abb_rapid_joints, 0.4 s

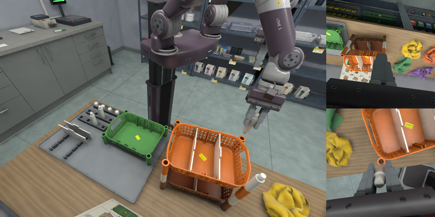R joints -8 40 15 87 -30 37 -81, 534 -194 304, 12 -29 -95, -92 -39 0, 22. L joints -20 4 29 101 28 36 -71, 417 -4 428, 13 -34 -93, 93 36 0, 0. Torso joints 921. Base. Camera 567 -671 680, -52 51 -68, 67 74 5
T_ROB_R: MoveAbsJ [-7.6,40.4,14.5,86.8,-30.2,36.9,-81.5], vmax, fine, tool0;
T_ROB_R: g_MoveTo 21.9;
T_ROB_L: MoveAbsJ [-19.8,3.7,29.2,100.6,28.3,35.7,-71.0], vmax, fine, tool0;
T_ROB_L: g_MoveTo 0.0;
Set_torso [921.5];
Set_base [0.0,0.0,0.0];

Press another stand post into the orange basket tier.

T_ROB_R: MoveAbsJ [-7.7,41.2,15.2,86.6,-31.0,35.2,-80.7], vmax, fine, tool0;
T_ROB_R: g_MoveTo 0.0;
T_ROB_L: MoveAbsJ [-19.7,3.7,29.2,100.5,28.4,35.7,-71.1], vmax, fine, tool0;
Set_base [0.0,-0.1,0.0];
